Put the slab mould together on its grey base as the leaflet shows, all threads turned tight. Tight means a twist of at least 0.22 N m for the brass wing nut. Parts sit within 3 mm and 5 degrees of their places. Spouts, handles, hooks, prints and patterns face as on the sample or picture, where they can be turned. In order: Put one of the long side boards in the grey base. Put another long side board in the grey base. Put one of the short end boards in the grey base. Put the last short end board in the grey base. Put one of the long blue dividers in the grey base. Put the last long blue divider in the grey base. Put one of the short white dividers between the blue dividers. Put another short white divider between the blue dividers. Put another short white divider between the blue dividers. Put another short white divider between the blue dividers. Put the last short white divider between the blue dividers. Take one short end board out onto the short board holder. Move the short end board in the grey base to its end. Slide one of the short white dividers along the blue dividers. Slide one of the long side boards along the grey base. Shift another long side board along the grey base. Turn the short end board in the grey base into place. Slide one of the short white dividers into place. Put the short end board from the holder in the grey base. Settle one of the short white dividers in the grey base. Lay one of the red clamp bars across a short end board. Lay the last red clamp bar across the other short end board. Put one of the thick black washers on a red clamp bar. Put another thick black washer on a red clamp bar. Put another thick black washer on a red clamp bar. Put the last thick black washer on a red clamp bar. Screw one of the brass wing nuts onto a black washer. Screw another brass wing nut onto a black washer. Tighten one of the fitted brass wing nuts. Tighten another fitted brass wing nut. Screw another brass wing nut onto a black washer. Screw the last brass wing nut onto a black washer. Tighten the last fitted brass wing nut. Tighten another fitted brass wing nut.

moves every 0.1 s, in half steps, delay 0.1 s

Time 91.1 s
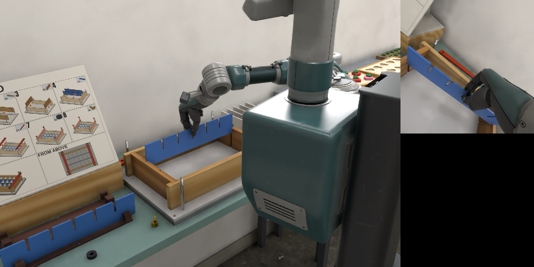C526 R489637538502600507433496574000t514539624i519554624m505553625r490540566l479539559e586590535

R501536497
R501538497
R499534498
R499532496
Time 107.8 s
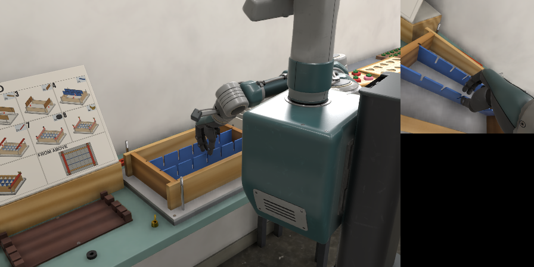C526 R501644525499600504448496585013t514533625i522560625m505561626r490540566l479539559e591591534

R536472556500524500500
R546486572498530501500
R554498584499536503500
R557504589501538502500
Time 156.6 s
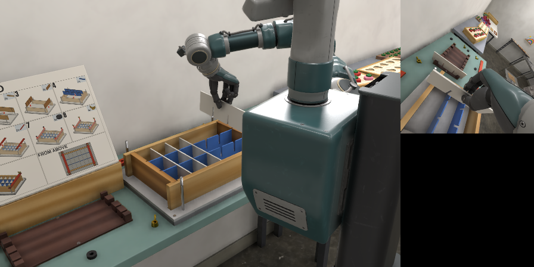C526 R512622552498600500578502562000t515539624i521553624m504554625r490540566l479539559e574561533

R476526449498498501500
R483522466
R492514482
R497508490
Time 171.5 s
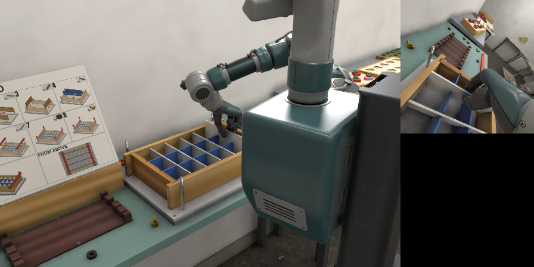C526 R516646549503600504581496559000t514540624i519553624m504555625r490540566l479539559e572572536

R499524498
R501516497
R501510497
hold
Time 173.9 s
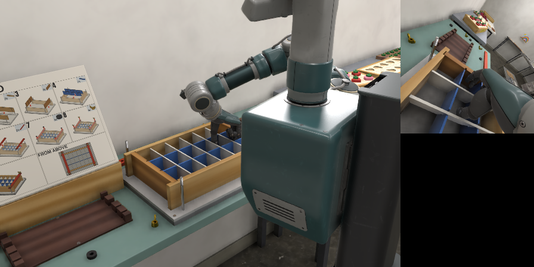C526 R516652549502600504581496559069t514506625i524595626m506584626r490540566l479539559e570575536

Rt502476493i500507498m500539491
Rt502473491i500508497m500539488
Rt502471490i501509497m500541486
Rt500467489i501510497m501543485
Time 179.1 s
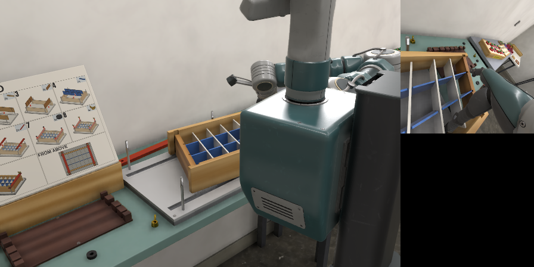C526 R553640557502600503533497594096t517470614i525624615m509629616r490540566l479539559e622585519

R601530523497440499500t500514508i499484508m497479510
R596534526497438497500t504518510m498476510
R598534526499438498500t504516508m500483506
R600534523500440500500t503511505
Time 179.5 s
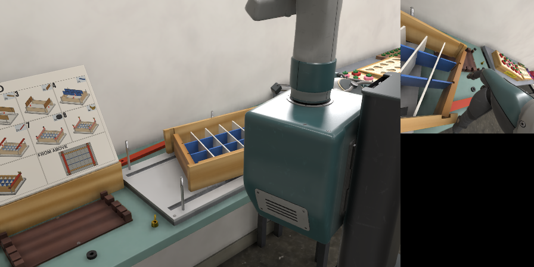C526 R577646561502600501488499599096t513482621i524606624m506611624r490540566l479539559e645601489

R599532521498442501500t501505501i500499500e523502434
R591530522500446500500t500501500e513502460
R577530520501454502500t500499500e505502482
R559528513500464500500e499504498
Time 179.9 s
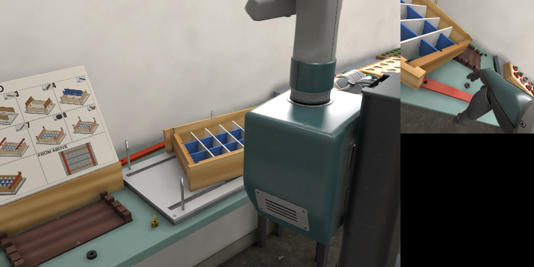C526 R597653566501600501449499586096t515489623i524605624m506606626r490540566l479539559e650602474

R540522508500474500500e497510503
R520516504500484500500
R506510500
R499504498
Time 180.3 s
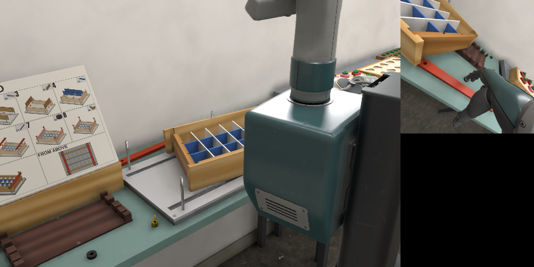C526 R605658568500600501436499577096t515488623i524605624m506606626r490540566l479539559e650603474

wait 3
R497500499
hold
R496500501
hold
R497498499
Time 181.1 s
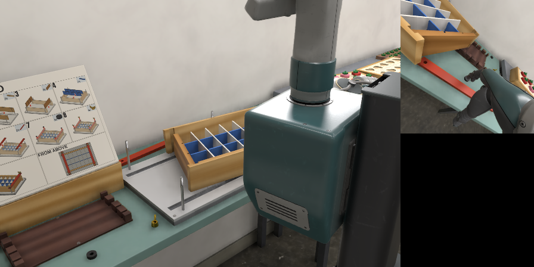C526 R605658568500600501436499577096t515488623i524605624m506606626r490540566l479539559e650603474

hold
Rt500502501i500493501m500497500
R497494499t500508501i500488501m500492500
R497486499500498500500t500511501i500485501m500489500
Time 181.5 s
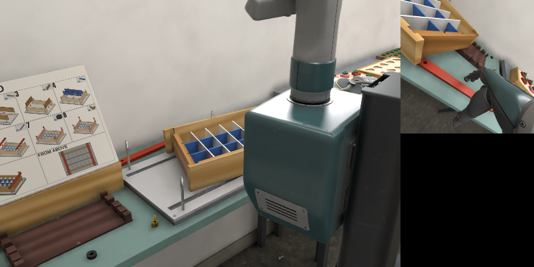C526 R605658569500600501436499577096t515490624i524601625m506605626r490540566l479539559e650603474

R489474499500494500500t500512500i500487500m500489500
R481464500500488500500t500511500i500488500m500488500
R467454502502476499500t500512500i500488500m500488500
R453446504502466499500t500514500i500488500m500488500
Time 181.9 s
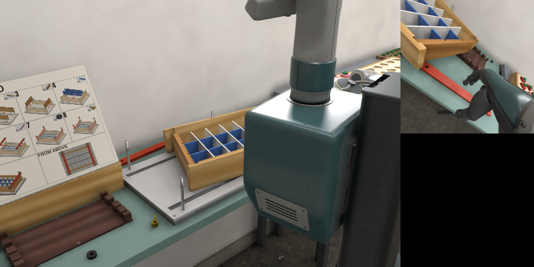C526 R603652569500600501431499572067t515504624i524583625m506590626r490540566l479539559e650602475

R439446505501456502500t500512500i500488500m500488500e483496552
R428450504501448502500t500511500i500489500m500488500e476498562
R421458502503442501500t500510500i500495500m500488500
R416466501503440501500t500509500i500497500m500494500
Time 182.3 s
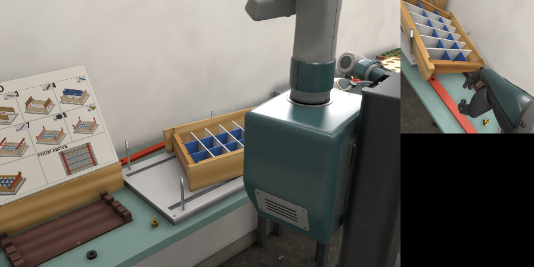C526 R589641570499600502410498543038t515519624i524569626m506574626r490540566l479539559e647601485

R417476503503442501500t500503500m500494500
R418484505502444499500m500499500
R428494504502448499500t501508498i499495499m500494498r500500499l500500499
R439500505502456499500t500502500i500499500m500499500r500500501l501500500
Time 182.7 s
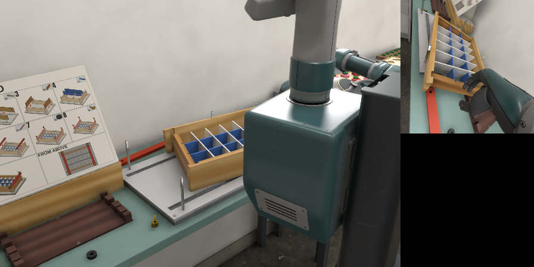C526 R571636571498600503400498501028t515524624i524567625m506568626r490540566l479539559e639595501

R455506504503466501500t500507499i500497499m500496499r500500499
R469508501503476501500t499498501i500502501m500501501r500500501l500500501
R485508498500488500500i500502500
R495506497500496500500
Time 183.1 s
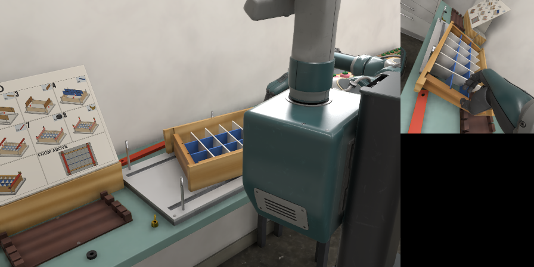C526 R562638572497600504403498478022t515529624i524565625m506565625r490540566l479539559e631590510

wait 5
R501498496
hold
hold
hold
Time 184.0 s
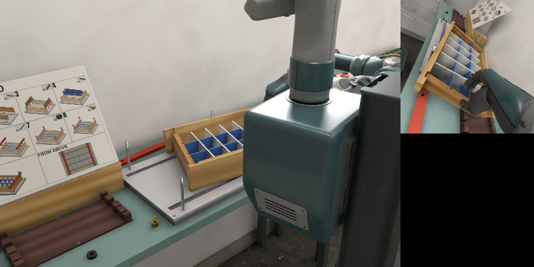C526 R562639572497600504403498477025t515527625i524567625m506566626r490540566l478539560e630590511

R501502496
R501506496
R499512498500498500500
R499518498499498498500
R499522496
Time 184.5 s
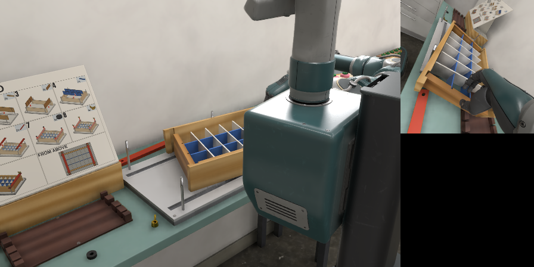C526 R562640572497600504403498477025t515527625i524567625m506566626r490540566l478539560e630589511

R499522496
R499522498502500499500
R499520498
R499514496
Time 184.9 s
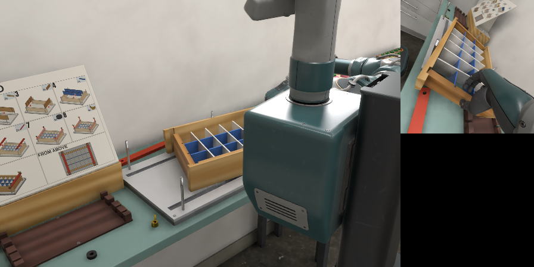C526 R562646572498600504403499476025t515527625i524567625m506566626r490540566l478539560e630589512

R499508496
hold
R499500498
hold
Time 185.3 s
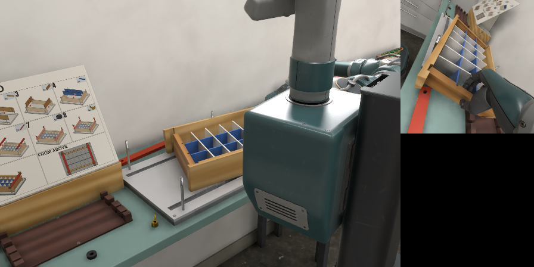C526 R562648572498600504403499476025t515527625i524567625m506566626r490540566l478539560e629589512

hold
Rt501508500i497493500m498493500
Ri497492500
R501498496i498493500
Rt500504499
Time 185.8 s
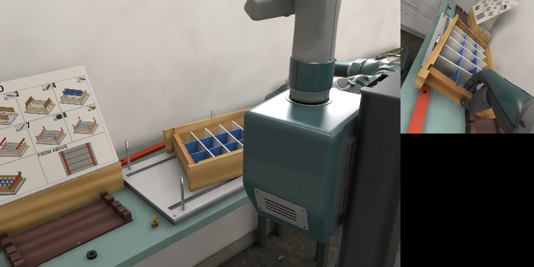C526 R561648572498600504403499476015t515532625i521562625m504561626r490540566l478539560e629589512

Rt500507499i500495500m500497499
Rt501509498i500493499m500496498
Rt501512497i500491498m500495497
Rt501514496i500490497m500495497
Rt501516495i500489496m500495497
Rt502517494
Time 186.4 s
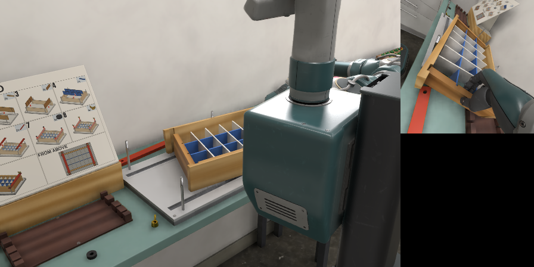C526 R561648572498600504403499476011t515533625i522559626m504560625r490540566l478539560e629589512

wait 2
R501496497
R504496499500502500500
R506494500500506500500
R507490502500508500500
